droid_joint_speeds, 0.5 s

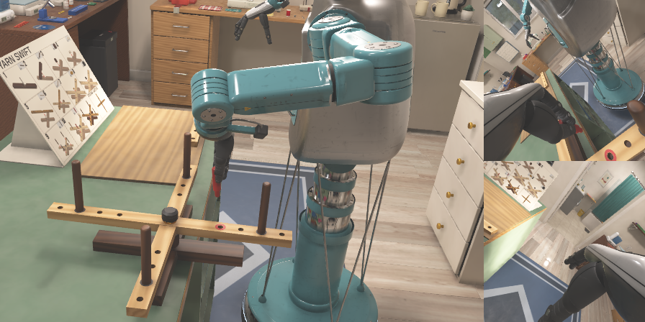R joints 44 124 -49 138 80 -33 38, 349 -419 1016, 0 0 -100, 100 0 0, 96, tips 15 -12 123, 21 106 124, 4 106 125. L joints 82 113 -85 100 132 -84 -101, 247 511 969, 1 0 -100, -13 99 0, 2, tips 15 -36 124, 22 -46 124, 6 -60 126. Torso joints 289. Base. Camera 75 1348 1436, 14 -88 -46, -98 -19 8

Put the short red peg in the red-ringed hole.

[0.00, 0.00, 0.00, 0.00, 0.00, 0.00, 0.00, 0.00, 0.000, 0.000, 0.000, 0.000, 0.000, 0.000, 0.000, 0.000, 0.000, -0.01, -0.01, -0.02, -0.33, 0.01, -0.19, -0.27, 1.00, 0.000, 0.000, 0.000, 0.000, 0.000, 0.000, 0.000, 0.000, 0.000, 0.000, 0.000, 0.000, 0.000]
